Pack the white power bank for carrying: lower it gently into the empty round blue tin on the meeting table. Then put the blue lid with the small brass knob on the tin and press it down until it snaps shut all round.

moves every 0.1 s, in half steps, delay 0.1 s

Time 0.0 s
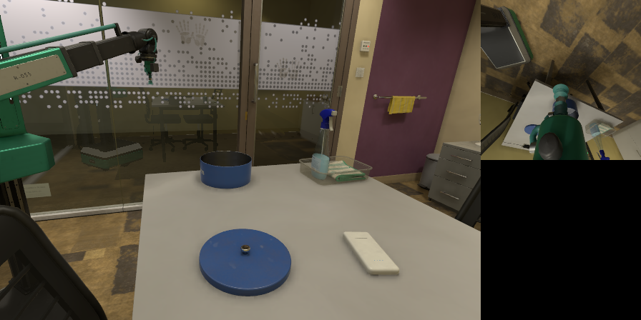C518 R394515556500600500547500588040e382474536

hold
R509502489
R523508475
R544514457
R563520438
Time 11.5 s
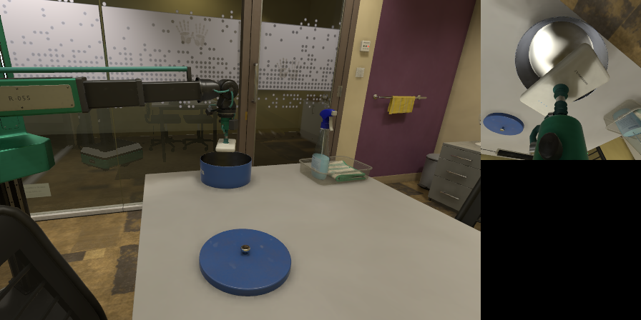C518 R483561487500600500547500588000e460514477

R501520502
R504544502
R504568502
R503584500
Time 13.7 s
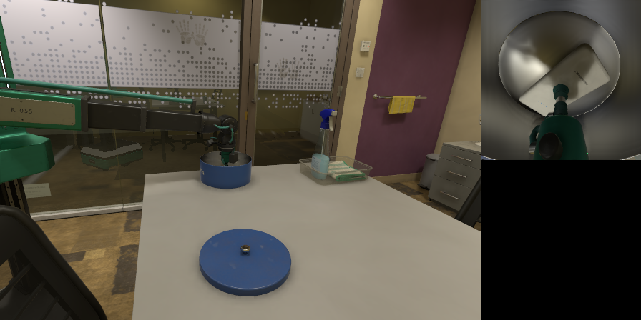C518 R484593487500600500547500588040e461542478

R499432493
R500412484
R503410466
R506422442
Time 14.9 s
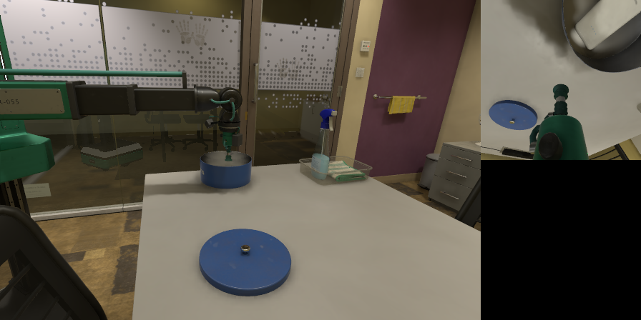C518 R487566447500600500547500588040e463519443

R511500393
R511502393
R509506394
R508510396
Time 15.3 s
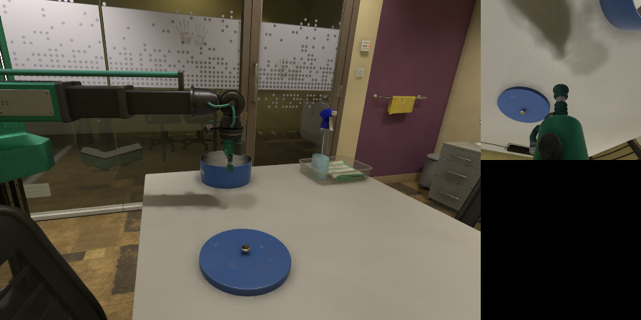C518 R489567425500600500547500588040e464519423

R508516396
R509520397
R510526399
R509534397
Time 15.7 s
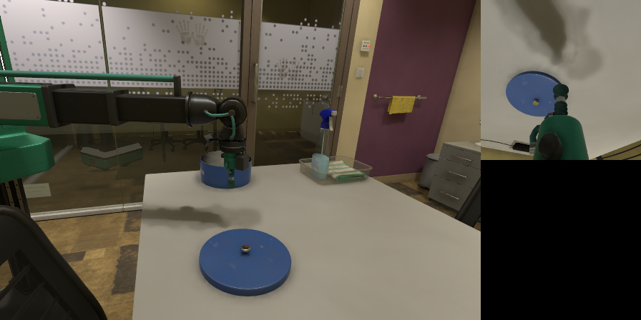C518 R491570402500600500547500588040e466522404

R507538404
R507540410
R507536423
R504530441
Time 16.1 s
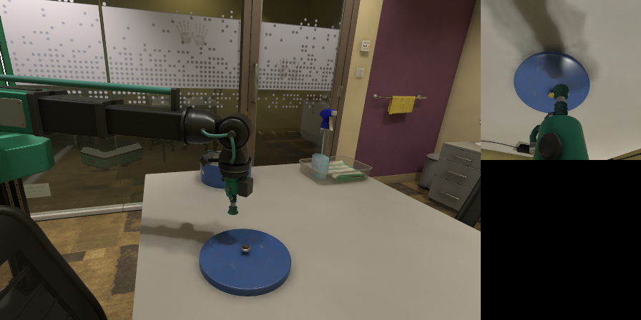C518 R493577382500600500547500588040e468528386

R504516465
R501506486
R500502497
hold
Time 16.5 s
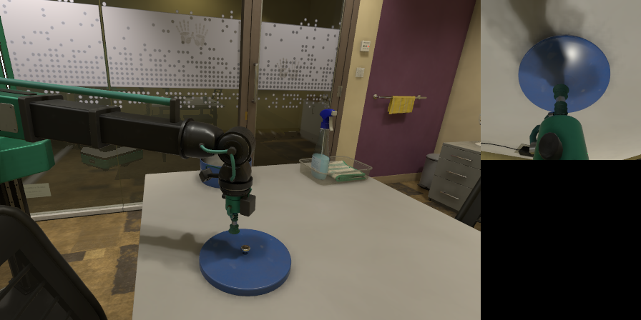C518 R494582373500600500547500588040e469532378

hold
R500518500
R498536501
R498548501
R501548502500500500460
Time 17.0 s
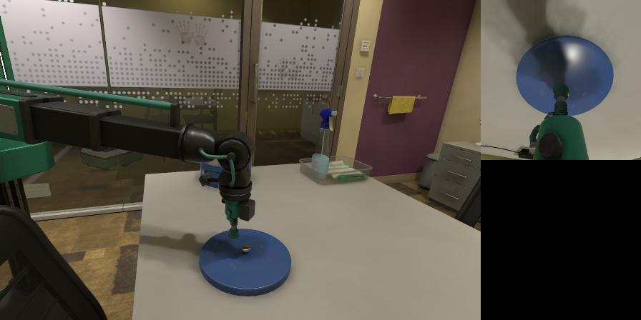C518 R493586373500600500547500588040e469535378

R500538500
R500524500
R500510500
hold
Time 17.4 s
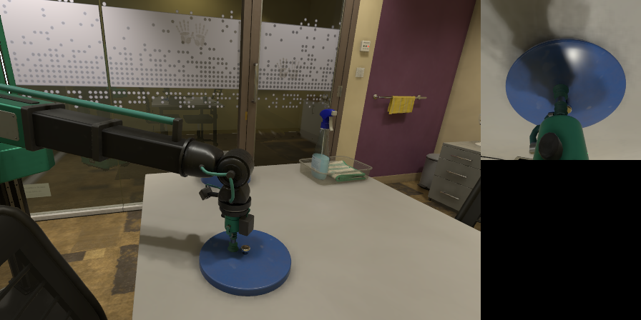C518 R493594373500600500547500588000e469543378

hold
hold
hold
R500484500
R500464503
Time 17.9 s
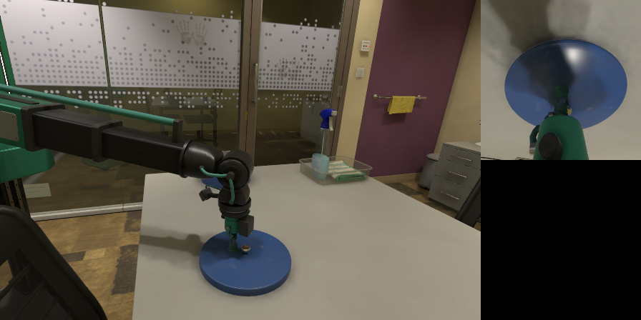C518 R493594373500600500547500588000e469543378

R499440511
R499426520
R498434528
R498452528
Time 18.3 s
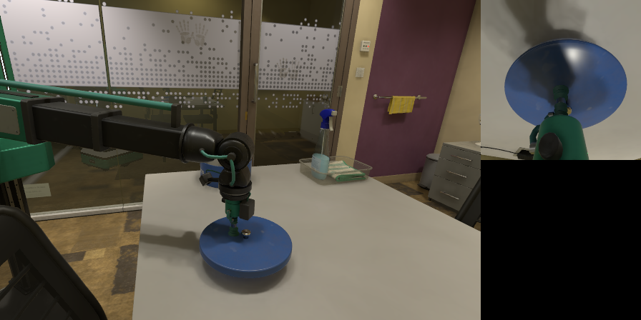C518 R493583376500600500547500588000e469533381

R499474517
R500490506
hold
hold
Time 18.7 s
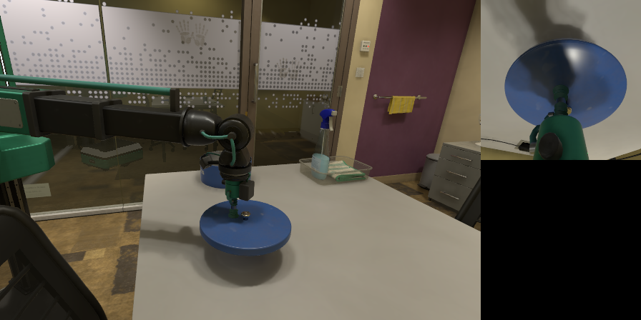C518 R493576379500600500547500588000e468527384

R497494521
R492486543
R488476569
R486470585
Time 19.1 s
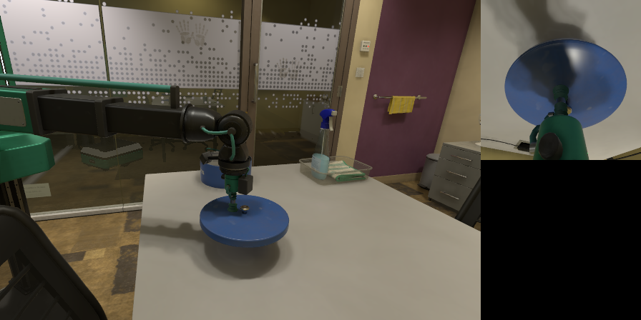C518 R492574385500600500547500588000e468526388

R487468601
R485472602
R485476605
R484480607
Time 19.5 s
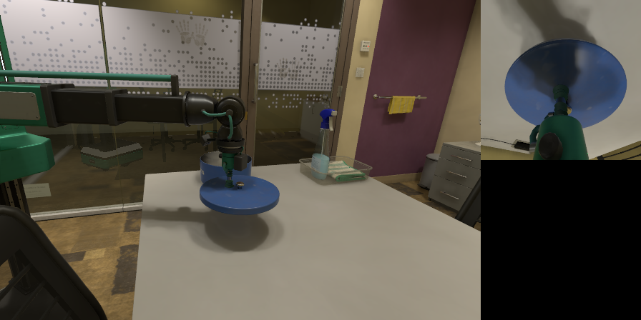C518 R489568407500600500547500588000e465521405

R485484605
R485488605
R485492605
R484494607
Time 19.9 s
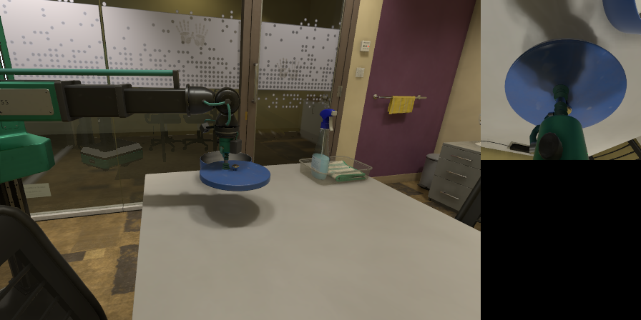C518 R486565429500600500547500588000e461518425

R483496609
R484498607
R485500608
R485500608
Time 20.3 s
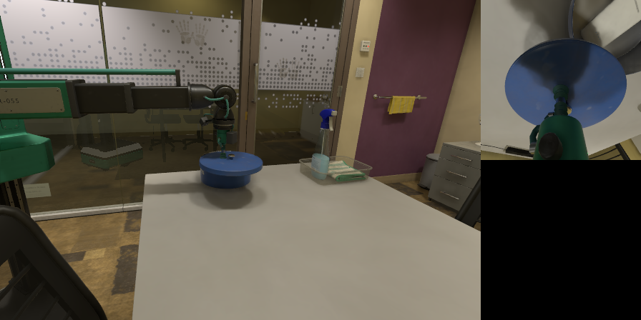C518 R482565453500600500547500588000e458517445

R485502605
R485504605
R485508602
R486510597
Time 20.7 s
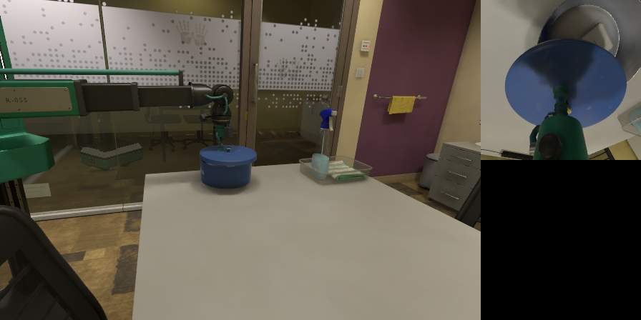C518 R479565476500600500547500588000e456518465

R489510576
R492508552
R495504525
hold
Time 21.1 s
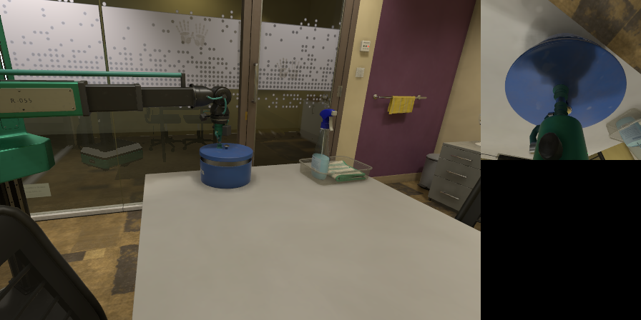C518 R477568490500600500547500588000e454520479

hold
hold
R500506500
R500514500
R500520500
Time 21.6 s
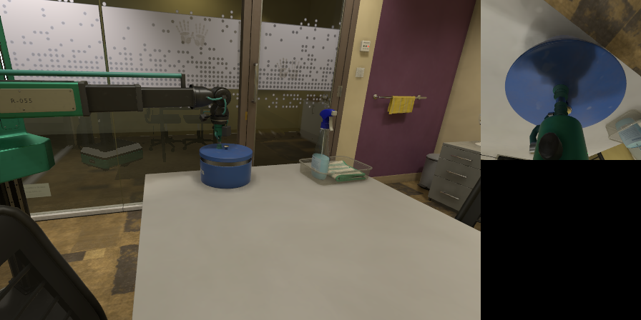C518 R477569490500600500547500588000e454520480

R500518500
R500518500
R500518500
R500518500
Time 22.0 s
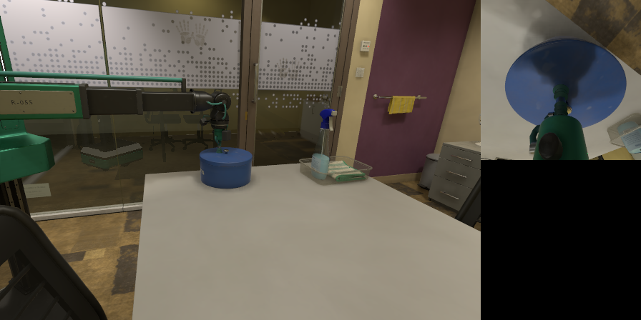C518 R477573490500600500547500588000e454524480

R500516500
R500518500
R500518500
R500516500
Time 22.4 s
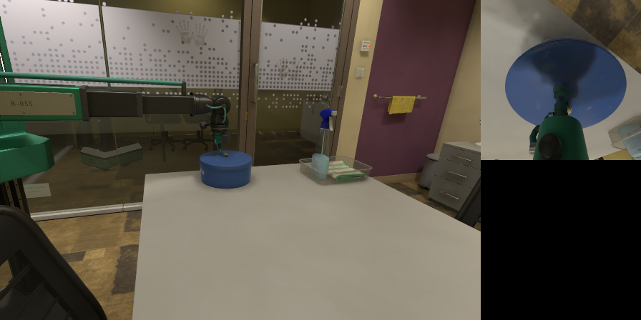C518 R477576490501600500547500588000e454527480

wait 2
R500506500
R500500500
R500494500
R500490500
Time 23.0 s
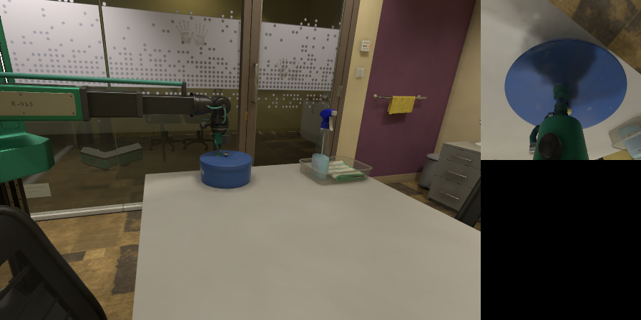C518 R477576490500600500547500588000e454527480

hold
hold
hold
R500500500
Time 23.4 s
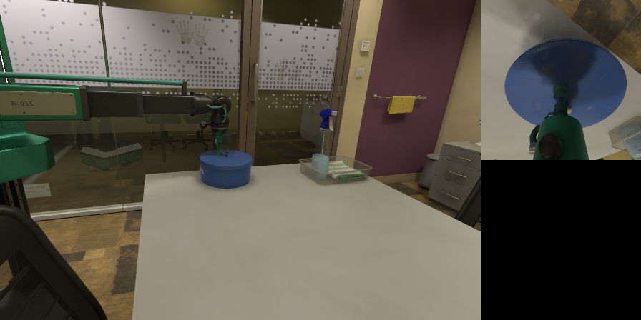C518 R477575490500600500547500588000e454526480

R500504500500500500530
R500504500
hold
hold
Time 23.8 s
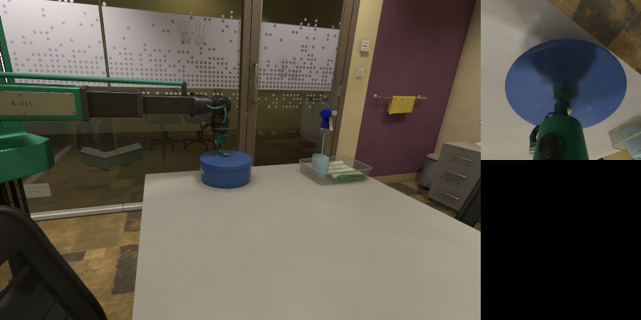C518 R477576490500600500547500588000e454527480

hold
hold
R500498500
R499480498
R500456500
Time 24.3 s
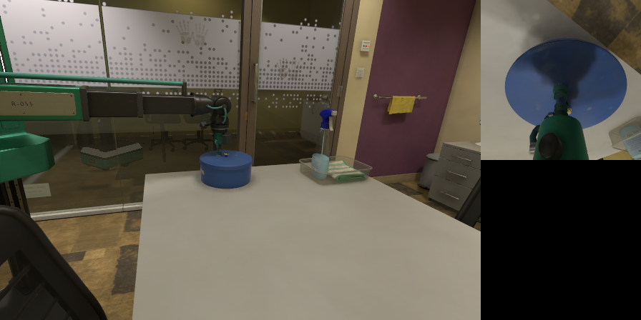C518 R477576490500600500547500588040e454527480

R500432500
R500420500
R500416500
R500422500
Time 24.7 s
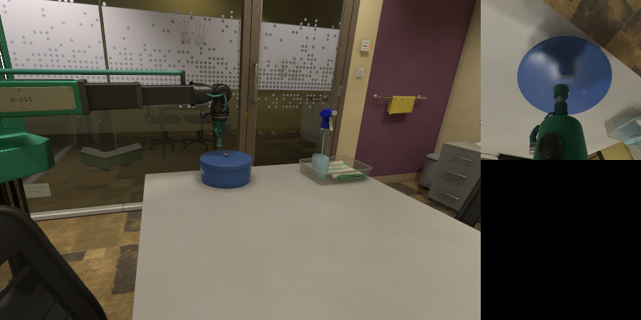C518 R477563490500600500547500588040e454516480

R500438500
R500454500
R500478500
hold
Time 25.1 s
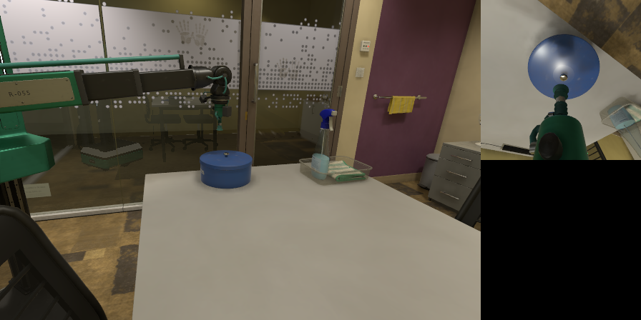C518 R477549490500600500547500588040e454504480

hold
hold
hold
hold
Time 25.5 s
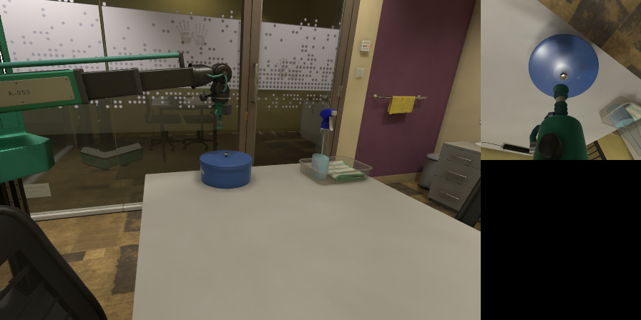C518 R477549490500600500547500588040e454503480

hold
hold
hold
hold
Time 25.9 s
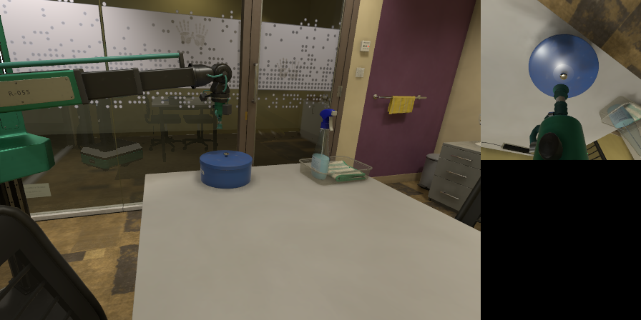C518 R477549490500600500547500588040e454503480

done
